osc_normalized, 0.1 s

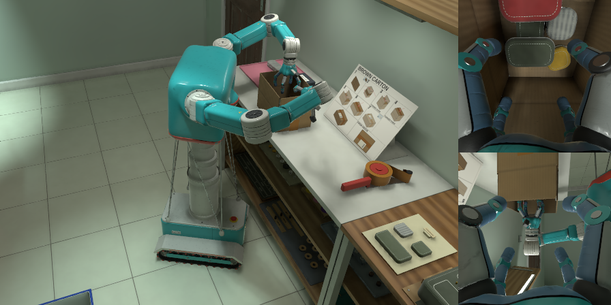R 452 -122 281, -18 79 -58, -78 24 57, 85, tips 0 -49 123, 49 0 123, 0 49 123, -49 0 123. L 386 220 146, 0 0 -100, -33 -94 0, 97, tips 0 55 124, 56 0 123, 0 -55 123, -55 0 123. Base. Camera 313 -1585 1112, -9 78 -61, 99 13 2

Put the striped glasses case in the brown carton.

[0.000, 0.000, 0.000, 0.000, 0.000, 0.000, -0.37, 0.000, 0.000, 0.000, 0.000, 0.000, 0.000, 0.000, 0.000, 0.000, 0.000, 0.000, 0.000, -0.020, 0.045, 0.119, 0.000, 0.000, 0.000, -0.56, 0.000, 0.000, 0.000, 0.000, 0.000, 0.000, 0.000, 0.000, 0.000, 0.000, 0.000, 0.000, 0.000, 0.000, 0.000]
